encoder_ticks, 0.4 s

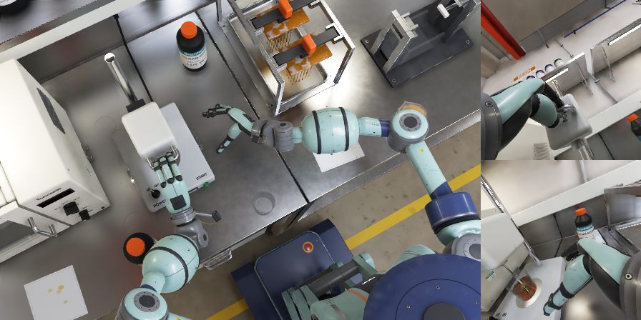R joints 79 18 -90 85 30 -37 124, 667 119 160, 15 80 -58, 99 -17 1, 96, tips 15 -10 124, 21 104 125, 4 104 125, -13 105 122. L joints -64 134 22 116 -47 -90 149, 624 271 261, 97 -12 -20, -19 3 -98, 0, tips 16 -42 124, 21 -57 125, 4 -51 123, -13 -51 121. Torso joints 434. Camera 249 270 1471, 23 -13 -97, -48 -88 1
2945,2253,1020,3017,2385,1632,3463,96,15,-10,124,21,104,125,4,104,125,-13,105,122,1323,3575,2299,3364,1511,1021,3748,0,16,-42,124,21,-57,125,4,-51,123,-13,-51,121,434

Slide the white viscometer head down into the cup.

2945,2253,1020,3018,2385,1631,3463,96,16,-10,123,21,104,124,4,105,125,-13,105,122,1371,3517,2257,3465,1470,1004,3699,26,15,-28,124,21,-63,125,5,-68,125,-12,-65,121,434
